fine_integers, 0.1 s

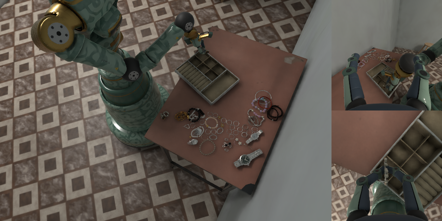R 378 167 54, 39 18 -90, 42 -91 0, 0, tips 0 -5 95, 0 2 95. L 354 237 284, 39 -92 -7, -92 -39 -4, 83, tips 0 50 96, 0 -49 97. Camera 607 -375 822, -28 29 -91, 86 50 -11
37844,16695,5350,-29099,-6408,-6537,0,0,-500,9524,0,168,9503,35376,23735,28386,15479,-10699,14880,8320,0,4966,9636,0,-4936,9670

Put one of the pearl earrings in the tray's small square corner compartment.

37765,16569,5064,-29238,-6705,-7017,27,0,408,9081,0,-1414,8502,35369,23730,28390,15473,-10718,14898,8320,0,4966,9636,0,-4936,9670
